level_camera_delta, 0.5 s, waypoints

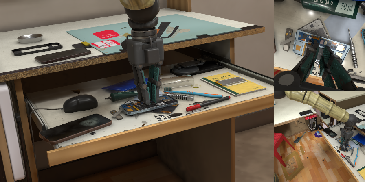R 0 377 1057, 0 100 -1, 92 1 40, 14. Camera 1035, -3 33 94, 100 8 0

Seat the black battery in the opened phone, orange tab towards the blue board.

R500513499500500500501
